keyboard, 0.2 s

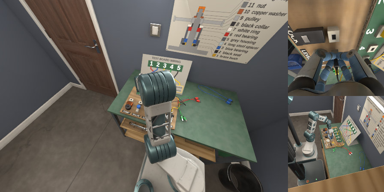R 113 642 399, 38 93 -3, 86 -34 39, 12, tips 0 -11 156, 12 0 156, 0 20 158, -20 0 158. Base. Head 20 52. Camera 706, 0 79 62, 100 0 0

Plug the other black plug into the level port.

> a1 f1 x12
